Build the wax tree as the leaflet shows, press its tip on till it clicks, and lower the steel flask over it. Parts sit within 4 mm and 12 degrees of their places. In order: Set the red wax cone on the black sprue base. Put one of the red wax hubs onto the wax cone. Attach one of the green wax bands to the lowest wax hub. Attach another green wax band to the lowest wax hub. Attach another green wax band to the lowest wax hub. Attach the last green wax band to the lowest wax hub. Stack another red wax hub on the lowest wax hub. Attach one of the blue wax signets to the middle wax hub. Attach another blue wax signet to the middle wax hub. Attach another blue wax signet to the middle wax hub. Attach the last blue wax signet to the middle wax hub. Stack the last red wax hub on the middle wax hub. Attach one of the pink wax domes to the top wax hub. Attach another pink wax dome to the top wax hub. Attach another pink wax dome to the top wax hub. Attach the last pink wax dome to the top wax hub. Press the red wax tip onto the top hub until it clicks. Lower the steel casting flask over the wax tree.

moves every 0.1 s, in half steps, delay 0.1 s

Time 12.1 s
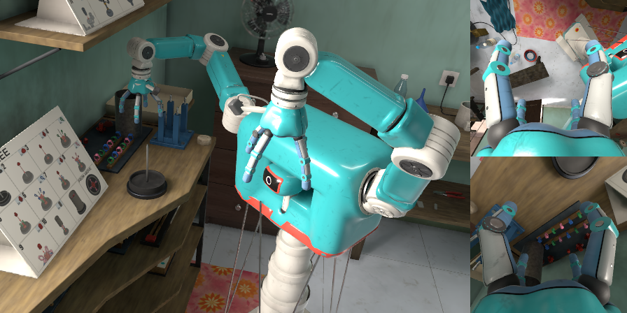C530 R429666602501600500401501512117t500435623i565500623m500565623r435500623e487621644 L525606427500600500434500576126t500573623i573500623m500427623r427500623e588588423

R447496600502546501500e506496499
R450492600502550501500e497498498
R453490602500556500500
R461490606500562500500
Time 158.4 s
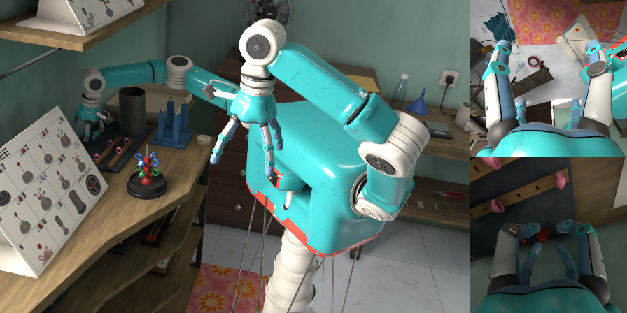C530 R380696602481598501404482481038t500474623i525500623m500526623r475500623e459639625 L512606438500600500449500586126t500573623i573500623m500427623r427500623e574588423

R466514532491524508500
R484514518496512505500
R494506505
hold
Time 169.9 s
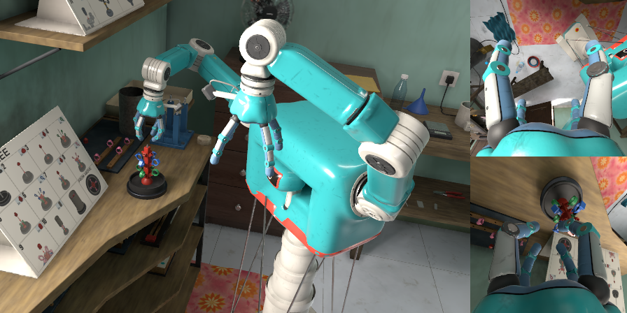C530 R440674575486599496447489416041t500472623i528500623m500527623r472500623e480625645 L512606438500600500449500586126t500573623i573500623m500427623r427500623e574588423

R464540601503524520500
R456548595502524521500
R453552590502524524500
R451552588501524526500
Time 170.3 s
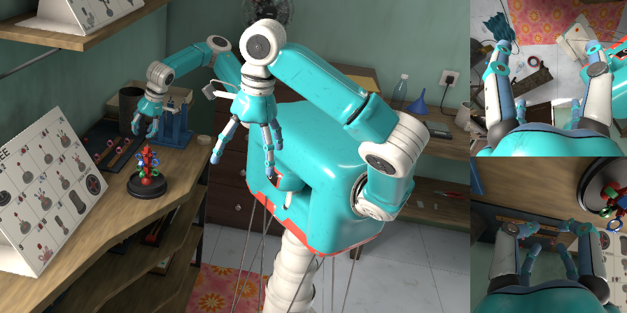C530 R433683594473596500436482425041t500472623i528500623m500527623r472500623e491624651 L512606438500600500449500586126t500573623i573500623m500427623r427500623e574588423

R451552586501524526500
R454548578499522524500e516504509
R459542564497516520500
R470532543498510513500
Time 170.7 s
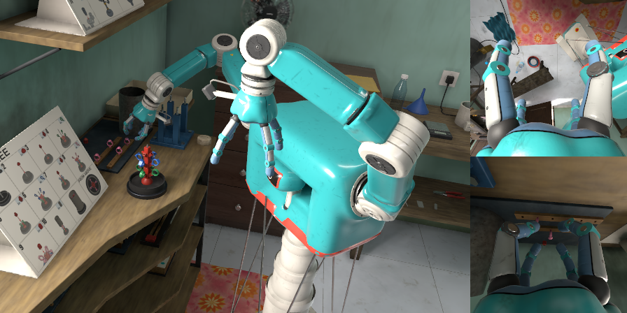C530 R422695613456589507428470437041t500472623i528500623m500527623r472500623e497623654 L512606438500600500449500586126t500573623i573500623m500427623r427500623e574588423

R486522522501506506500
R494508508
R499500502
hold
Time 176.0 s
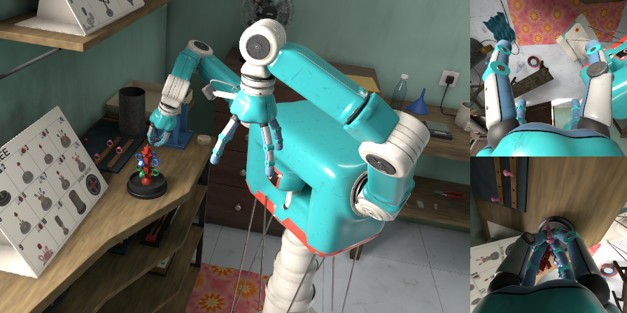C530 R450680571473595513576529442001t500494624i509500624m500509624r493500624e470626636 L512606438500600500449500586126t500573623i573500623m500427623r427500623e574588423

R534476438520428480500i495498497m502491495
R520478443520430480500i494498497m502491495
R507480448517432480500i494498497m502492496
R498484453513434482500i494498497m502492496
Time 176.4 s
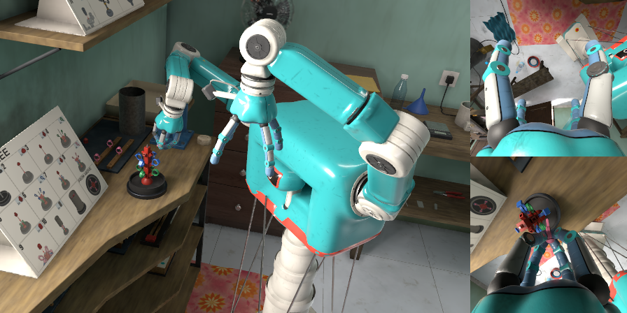C530 R455675558480597515598521495001t500494624i509500623m500509624r493500624e461626622 L512606438500600500449500586126t500573623i573500623m500427623r427500623e574588423

R494492468510448487500i494498497m502492496
R492500484506470492500i494498497m502492496
R494504495502486497500i494498497m502492496
Ri494498497m502492496
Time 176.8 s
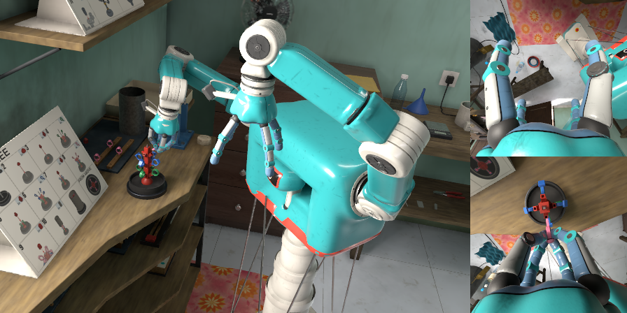C530 R453675553483597515597513522001t500494624i509500623m500509624r493500624e458627617 L512606438500600500449500586126t500573623i573500623m500427623r427500623e574588423

Ri494498497m502492496
R502498501i494498497m502492496
Ri494498497m502492496
Ri494498497m502492496
Ri494498497m502492496
Ri494498497m502492496
Ri494498497m502492496
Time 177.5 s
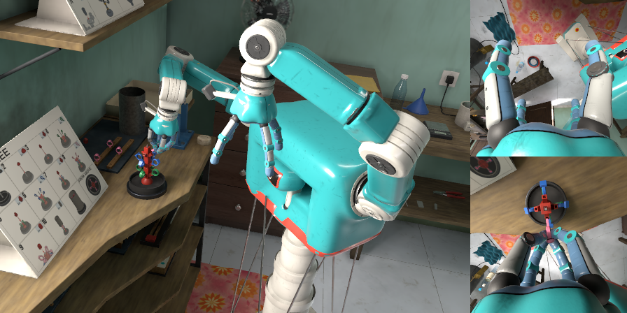C530 R453675553483597514597514522001t500494624i509500623m500509624r493500624e458627618 L512606438500600500449500586126t500573623i573500623m500427623r427500623e574588423

Ri494498497m502492496
Ri494498497m502492496
R502500501500500497500i494498497m502492496
R503504500498500496500i494498497m502492496
R503506500495502494500i494498497m502492496
R502506501i494498497m502492496
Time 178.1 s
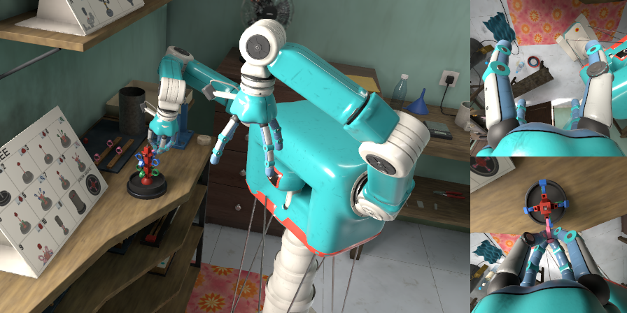C530 R454676553485598513597512522001t500494624i509500623m500509624r493500624e458628618 L512606438500600500449500586126t500573623i573500623m500427623r427500623e574588423

Ri494498497m502492496
R499502502i494498497m502492496
R499502502i494498497m502492496
R498502503i494498497m502492496
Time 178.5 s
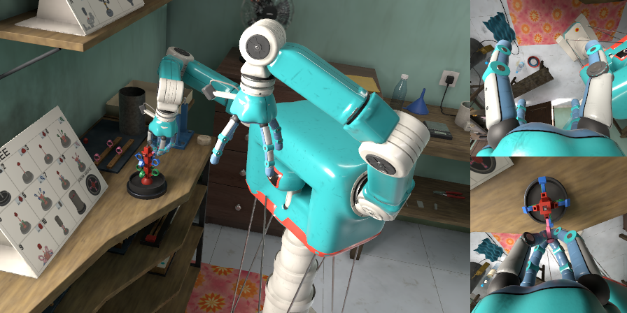C530 R453678553487598512597511521001t500494624i509500623m500509624r493500624e458628619 L512606438500600500449500586126t500573623i573500623m500427623r427500623e574588423

R495504504i494498497m502492496
R494506505i494498497m502492496
R494506505i494498497m502492496
Ri494498497m502492496
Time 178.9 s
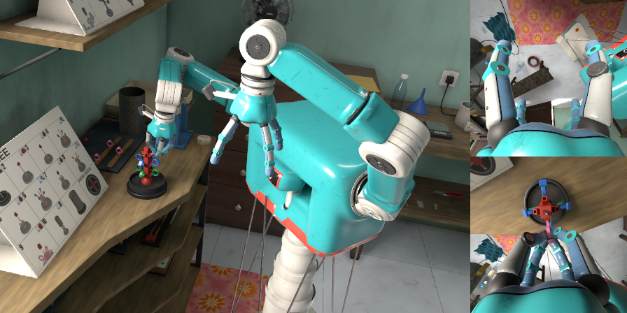C530 R452679554487598512597511521001t500494624i509500623m500509624r493500624e458629620 L512606438500600500449500586126t500573623i573500623m500427623r427500623e574588423

Ri494498497m502492496
Ri494498497m502492496
Ri494498497m502492496
Ri494498497m502492496
Ri494498497m502492496
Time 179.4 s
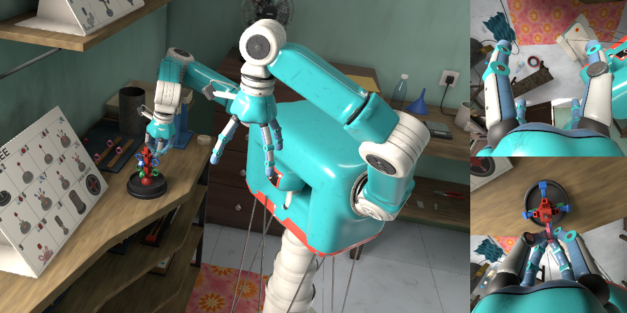C530 R452680554487598512597511521001t500494624i509500623m500509624r493500624e458629620 L512606438500600500449500586126t500573623i573500623m500427623r427500623e574588423

Ri494498497m502492496
Rt500503499i497499499m501496498r504500498
Rt500499500i501500500m500501500r499500500
Rt500498500i502500500m500502500r498500500
Rt500497500i503500500m500503500r497500500
Rt500496500i504500500m500503500r496500500
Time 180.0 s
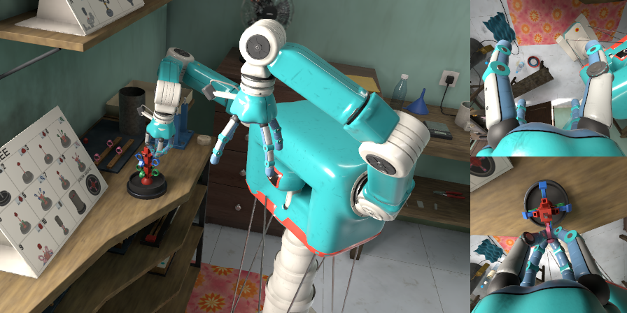C530 R452680554487598512597511521005t500492624i511500624m500511624r492500624e458629620 L512606438500600500449500586126t500573623i573500623m500427623r427500623e574588423

Rt500491500i508500500m500508500r491500500
Rt500488499i511500500m500510499r488500499
Ri507500500m500507499
hold
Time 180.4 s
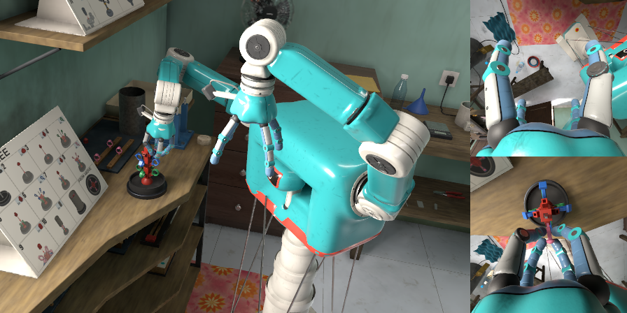C530 R452680554487598512597511521022t500482623i519500623m500518623r483500624e458629620 L512606438500600500449500586126t500573623i573500623m500427623r427500623e574588423

Rr498500500
hold
hold
R503486500t500495500i505500500m500505500r495500500
R503472500498504499500t500493500i507500500m500507500r493500500
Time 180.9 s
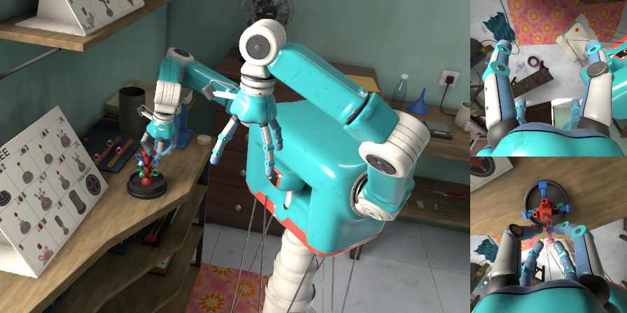C530 R452679554487598512597511521028t500479623i521500623m500521623r479500623e458629620 L512606438500600500449500586126t500573623i573500623m500427623r427500623e574588423

R497462500496518502500
R486458505494534508500
R473460512492552511500e511482508
R462466517489566512500e513484512
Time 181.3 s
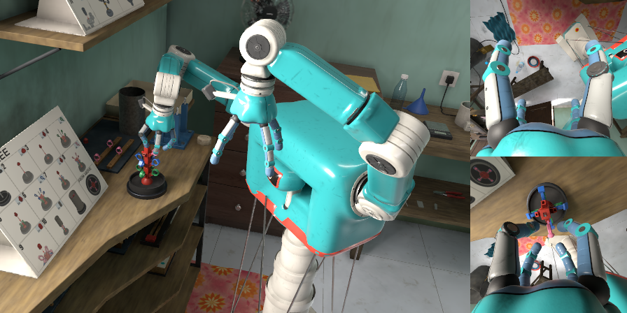C530 R449671555485598511599514502041t500472623i527500623m500527623r473500623e460626621 L512606438500600500449500586126t500573623i573500623m500427623r427500623e574588423

R456476519486572515500e512490514
R450486523485574516500
R446502529485572516500
R440516533484572518500
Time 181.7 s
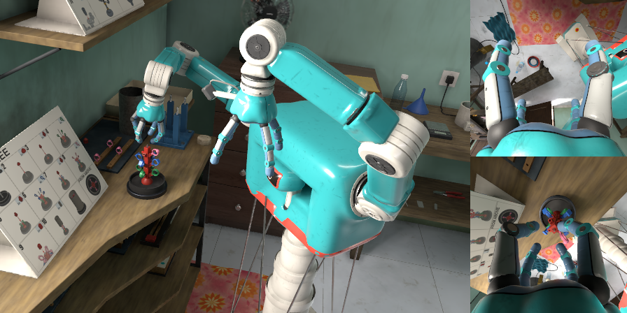C530 R439668559481598511583522449042t500472623i528500623m500527623r472500623e462625625 L512606438500600500449500586126t500573623i573500623m500427623r427500623e574588423

R442526534483572520500
R446534535480570520500
R450540537477570520500
R452542537476570519500
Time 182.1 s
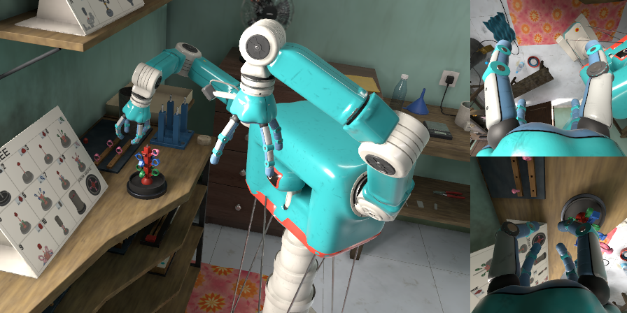C530 R426675567473596510541521411042t500472623i528500623m500527623r472500623e465628630 L512606438500600500449500586126t500573623i573500623m500427623r427500623e574588423

R451544538475570516500
R451546538475570516500
R451544536472570517500
R450540533471568518500
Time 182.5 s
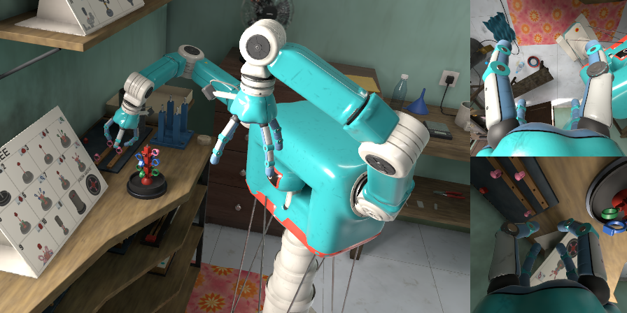C530 R415685575465593509487505401042t500472623i528500623m500527623r472500623e467631634 L512606438500600500449500586126t500573623i573500623m500427623r427500623e574588423

R450538533470568517500e504508508
R453538532469568514500e502506504
R454536531469562514500
R460534527473554512500
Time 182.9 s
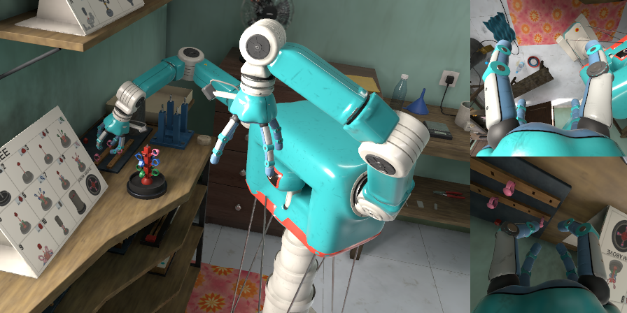C530 R404694582459591508441480422042t500472623i528500623m500527623r472500623e467634636 L512606438500600500449500586126t500573623i573500623m500427623r427500623e574588423

R471526518481538508500
R483518510491520506500
R494508505
R499500502499502502500
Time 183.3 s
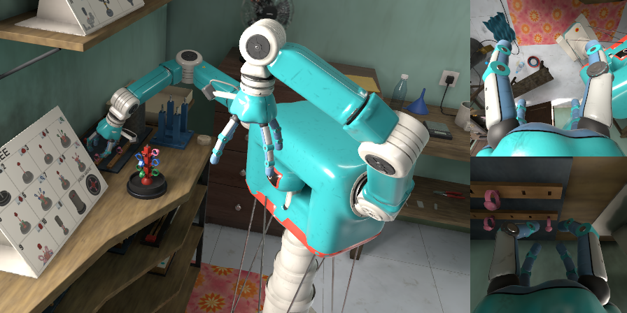C530 R398700586455589508425468441042t500472623i528500623m500527623r472500623e467636635 L512606438500600500449500586126t500573623i573500623m500427623r427500623e574588423

hold
hold
hold
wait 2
R497506500t500505500i494500500m500495500r506500500
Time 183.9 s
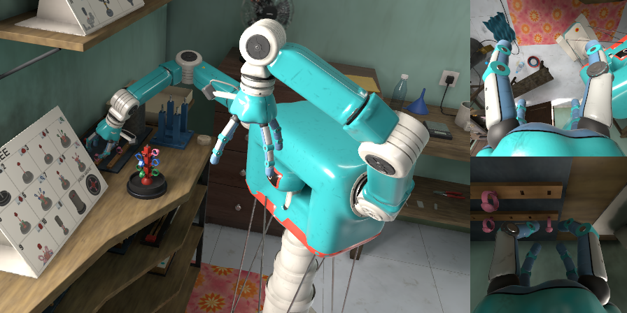C530 R398700586455589508425468442042t500472623i528500623m500527623r472500623e467636635 L512606438500600500449500586126t500573623i573500623m500427623r427500623e574588423

R494516501
R492522501t500505500i494500500m500495500r506500500
R489522502t500505500i494500499m500495500r506500499
R490514503t500505500i494500500m500495500r506500500
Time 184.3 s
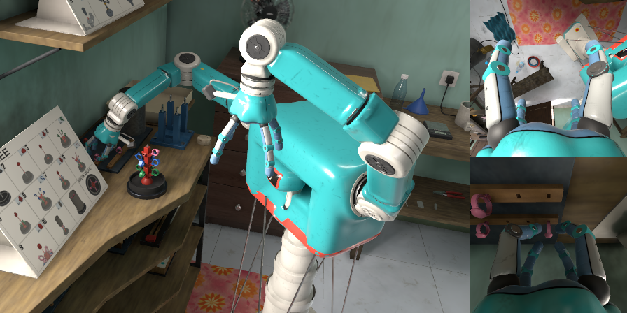C530 R395705586455589508425468442030t500478623i521500623m500522623r479500623e465638634 L512606438500600500449500586126t500573623i573500623m500427623r427500623e574588423

R496508502t500505500i494500500m500495500r506500500
Rt500505500i495500500m500495500r505500500
Rt500505500i494500500m500495500r506500500
Rt500505500i494500500m500495500r506500500
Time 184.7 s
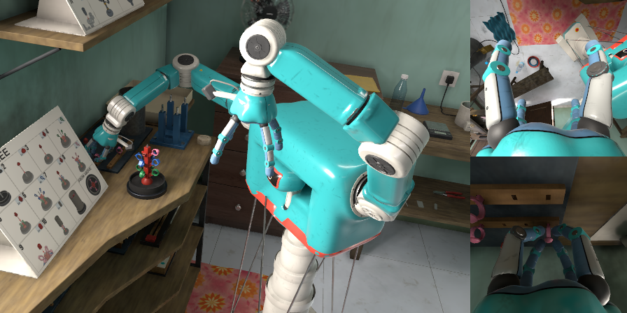C530 R395706586455589508425468442019t500484623i515500624m500517623r485500623e465638634 L512606438500600500449500586126t500573623i573500623m500427623r427500623e574588423

Rt500505500i494500500m500495500r506500500
Rt500505500i494500500m500495500r506500500
Rt500505500i494500500m500494500r506500500
Rt500505500i494500499m500494499r506500499
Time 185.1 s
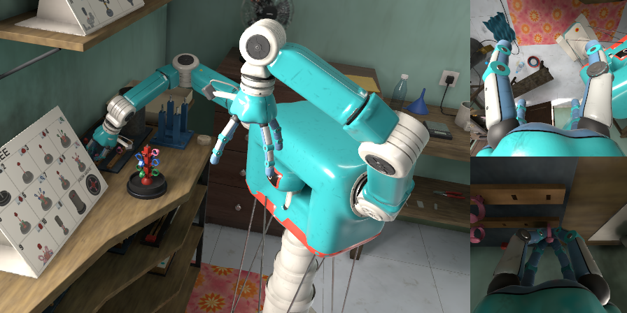C530 R395706586455589508425468442007t500490623i509500624m500511624r491500624e465638634 L512606438500600500449500586126t500573623i573500623m500427623r427500623e574588423

Rt500505500i498500499m500498499r502500499
Rt500506500m500499499
Rt500503497i492500496m500494497r507500496
Rt500506496i487500494m500488495r512500494
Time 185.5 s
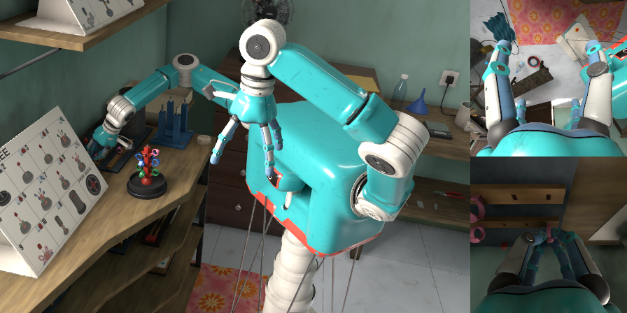C530 R395706586455589508425468442004t500493625i508500624m500511624r492500624e465638634 L512606438500600500449500586126t500573623i573500623m500427623r427500623e574588423

Rt500506495m500489495
hold
R502498501
hold
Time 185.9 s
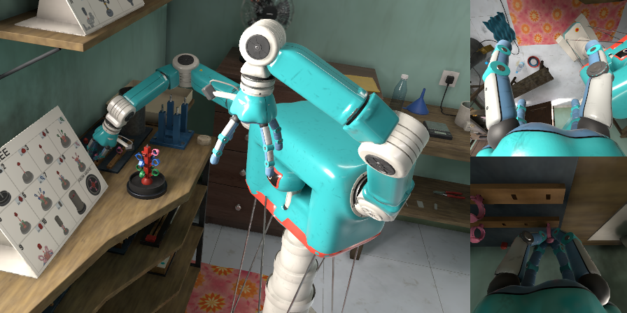C530 R395706586455589508425468442003t500493623i507500624m500510624r493500624e465638634 L512606438500600500449500586126t500573623i573500623m500427623r427500623e574588423

Rt500505497
hold
R503498502
Rt500504498i490500495m500492496r510500495
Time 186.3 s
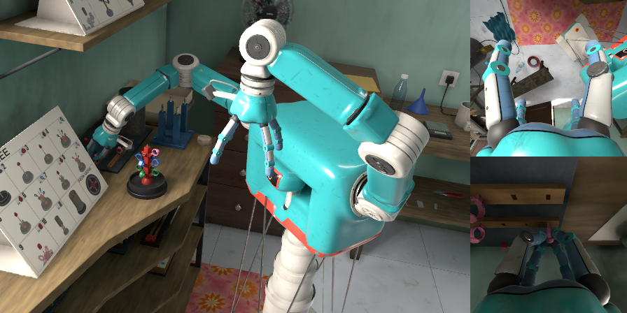C530 R395706586455589508425468442003t500493623i507500624m500510624r493500624e465638634 L512606438500600500449500586126t500573623i573500623m500427623r427500623e574588423

Ri492500495m500493496r509500495
Rr509500496
Rt500504498i491500495
R502492501m500493497
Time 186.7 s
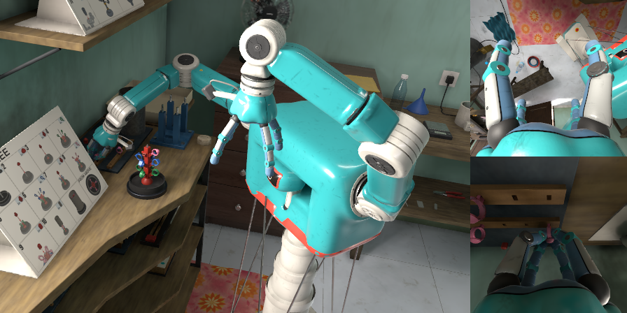C530 R395706586455589508425468442004t500493623i507500624m500510623r493500624e465638634 L512606438500600500449500586126t500573623i573500623m500427623r427500623e574588423

R502480501
R510470500496508499500
R524466498487520498500
R540464497475534496500r509500495
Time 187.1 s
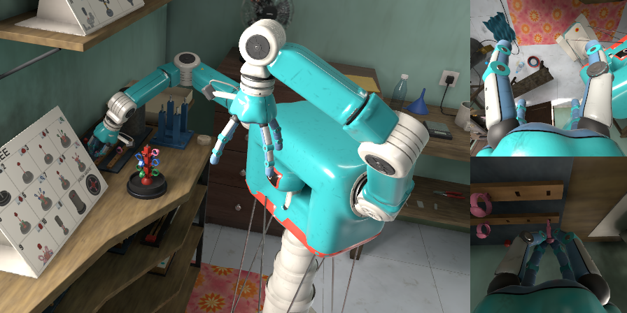C530 R397702586456590507421466449004t500493623i508500624m500510624r493500624e467636635 L512606438500600500449500586126t500573623i573500623m500427623r427500623e574588423

R552462497468550493500
R561460496463560490500
R565460494463562490500
R566458492464562488500
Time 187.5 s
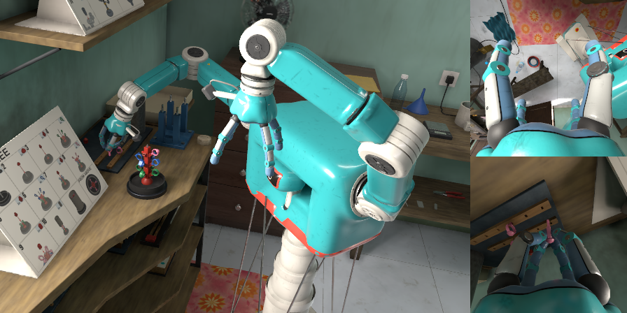C530 R408695585463593501408463489004t500493623i508500624m500510624r493500624e471633640 L512606438500600500449500586126t500573623i573500623m500427623r427500623e574588423

R566458492465564486500
R567460488466564485500i490500495m500492496
R568462483468564483500m500493497
R568464479469564482500
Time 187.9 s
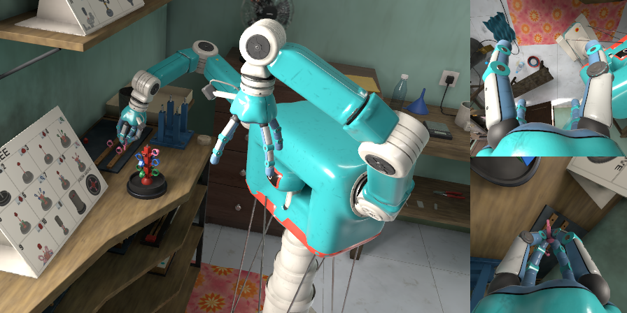C530 R425685581472596491415479548004t500493623i508500624m500510624r493500624e480627646 L512606438500600500449500586126t500573623i573500623m500427623r427500623e574588423

R569464474470566480500i491500495
R568464469472564477500
R567466468475562476500
R562472471477558478500
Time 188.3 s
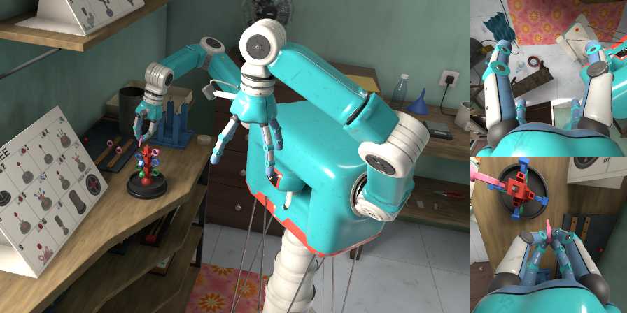C530 R440678574481597483447504584004t500493623i508500624m500510624r493500624e484625648 L512606438500600500449500586126t500573623i573500623m500427623r427500623e574588423

R551476476482550481500
R537484480486536485500
R522498484493522490500
R510504490496510495500
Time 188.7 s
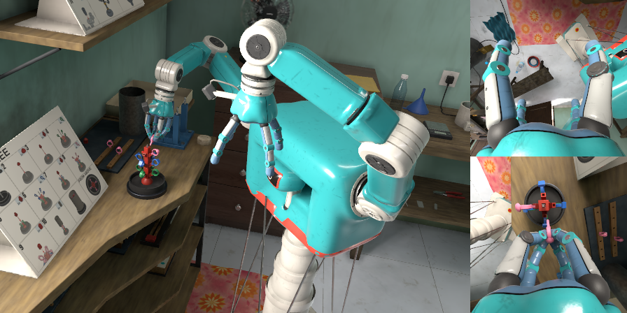C530 R448675570486596478474518595004t500493623i508500624m500510624r493500624e485624648 L512606438500600500449500586126t500573623i573500623m500427623r427500623e574588423

Rm501493497
Rm501493497
R502498501500500500500m501493497
Rm501493496
Rm501493496
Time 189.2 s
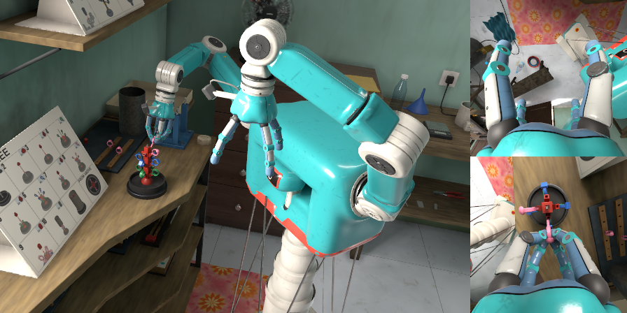C530 R449676569487596477475519595004t500493623i508500624m500510624r493500624e485625648 L512606438500600500449500586126t500573623i573500623m500427623r427500623e574588423

Rm501493497
Rm501493497
Rm501493497
Rm501493497
Rm501493497
R500500500m501493497
R499504502m501493496
R499506502m501493496
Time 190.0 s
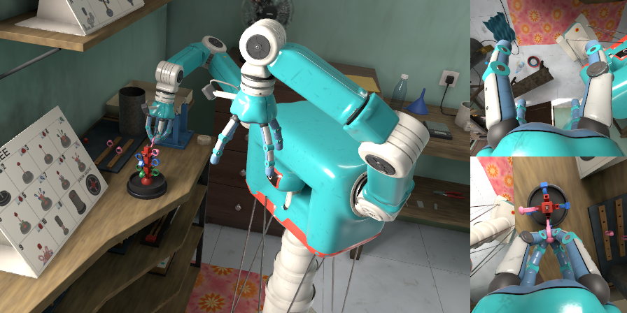C530 R449676569487596477475519595004t500493623i508500624m500510624r493500624e484625648 L512606438500600500449500586126t500573623i573500623m500427623r427500623e574588423

R500504500m501493497
R500502497m501493497
R500500497m501493497
R498502496m501493497
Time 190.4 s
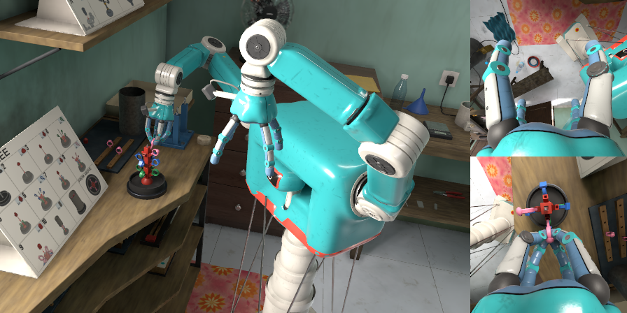C530 R448677569487596477475519595004t500493623i508500624m500510624r493500624e484625647 L512606438500600500449500586126t500573623i573500623m500427623r427500623e574588423

R499504494m501493497
R498504493m501493497
R498504493m502493497
R498504496m502493496
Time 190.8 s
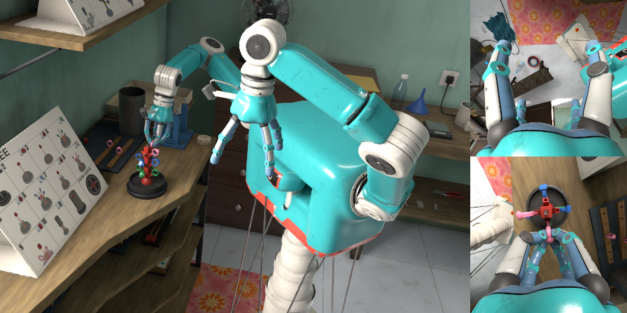C530 R448679568487596477475519595004t500493623i508500624m500510624r493500624e482625647 L512606438500600500449500586126t500573623i573500623m500427623r427500623e574588423

Rm502493496
Rm500492496
Ri490500495m500491495
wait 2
Rm500491496
hold
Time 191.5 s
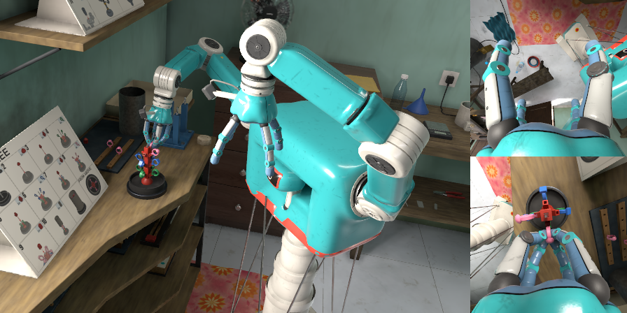C530 R447679567487596477475519595004t500493623i507500624m500510624r493500624e482626646 L512606438500600500449500586126t500573623i573500623m500427623r427500623e574588423

Ri491500495m500492496
Rt500502499i496500498m500496498r504500498
Rt500499500i501500500m500500499r499500500
Rt500498500i502500500m500502500r498500500
Rt500497500i503500500m500503500r497500500
Rt500496500i504500500m500504500r496500500
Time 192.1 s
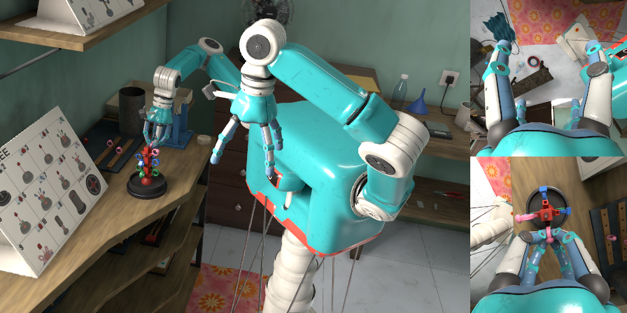C530 R447679567487596477475519595007t500491623i509500624m500512624r491500624e482626646 L512606438500600500449500586126t500573623i573500623m500427623r427500623e574588423

Rt500492500i511500500m500508500r491500500
Rt500490500i514500499m500509499r489500499
R502496501i510500499m500506499
Ri505500500
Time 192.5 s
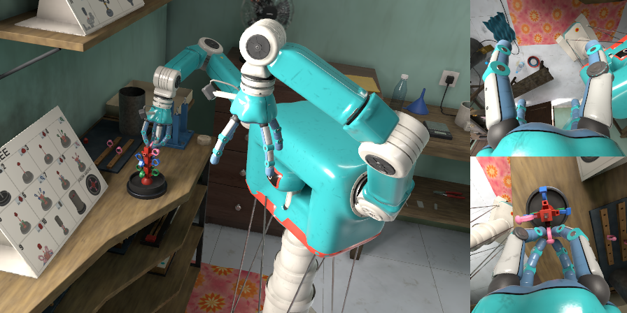C530 R447679567487596477475519595021t500484623i516500623m500518624r484500624e482626646 L512606438500600500449500586126t500573623i573500623m500427623r427500623e574588423

Ri501500500m500501500
Rr499500500
hold
hold
R502486504t500495500i505500500m500505500r495500500
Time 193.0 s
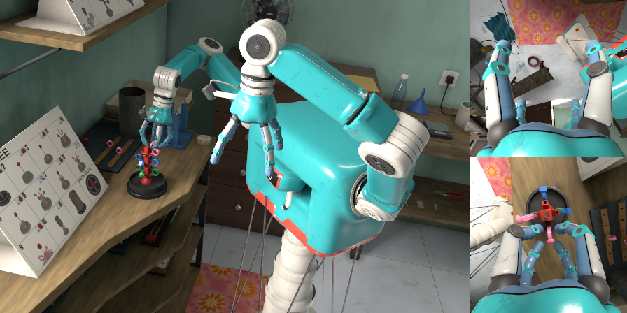C530 R447679567487596477475519595028t500479623i521500623m500521623r479500623e482626646 L512606438500600500449500586126t500573623i573500623m500427623r427500623e574588423

R502474507502498501500t500493500i507500500m500507500r493500500
R498464509504488505500i506500500
R492462514507474508500
R479466522512456514500
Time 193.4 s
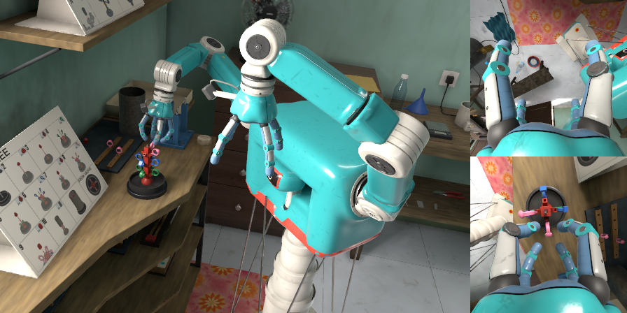C530 R447674569486597478469517593040t500473623i527500623m500527623r473500623e483625647 L512606438500600500449500586126t500573623i573500623m500427623r427500623e574588423

R468476526517442518500
R461492536521436518500
R456508545524434521500
R454520551526434519500
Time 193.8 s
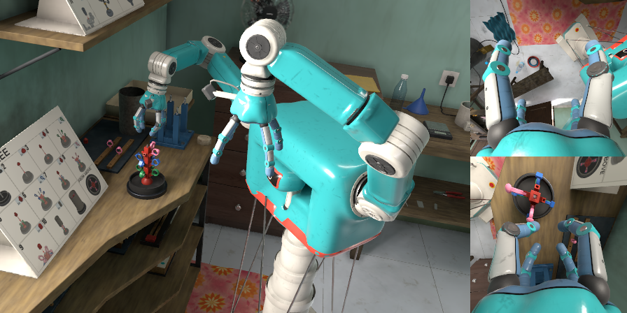C530 R438671577480597485426495567042t500473623i528500623m500528623r472500623e484625647 L512606438500600500449500586126t500573623i573500623m500427623r427500623e574588423

R456528549527436518500
R456532545528436516500
R458536543529434514500
R457542540528436513500
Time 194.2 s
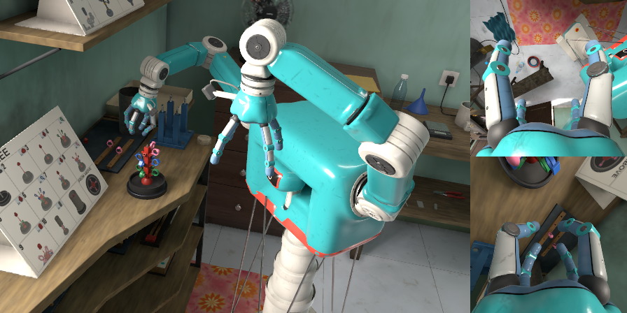C530 R428679587474596494405476521042t500473623i528500623m500528623r472500623e485625648 L512606438500600500449500586126t500573623i573500623m500427623r427500623e574588423

R458548539529436512500
R458552539531436508500
R458556539531436508500
R462554537530442507500
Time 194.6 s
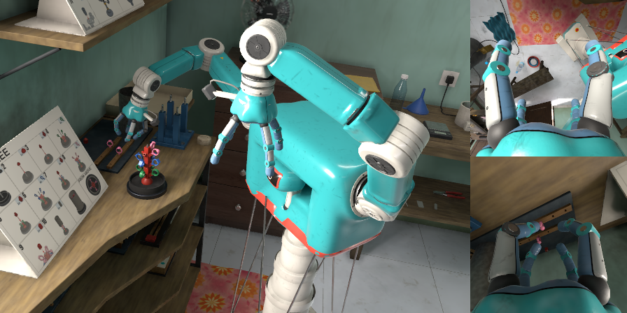C530 R418691596468595502410470469042t500473623i528500623m500528623r472500623e483627648 L512606438500600500449500586126t500573623i573500623m500427623r427500623e574588423

R468550533526450505500
R477538520518466503500
R487524510509484502500
R495510504503494502500
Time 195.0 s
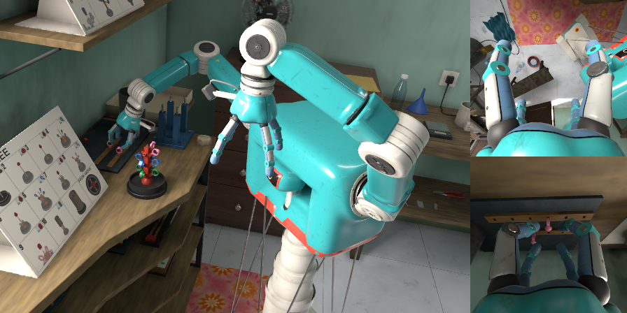C530 R413700601465594506422475443042t500473623i528500623m500528623r472500623e481630647 L512606438500600500449500586126t500573623i573500623m500427623r427500623e574588423

hold
hold
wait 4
R497506500t500505500i496500500m500495500r505500500
R492516501
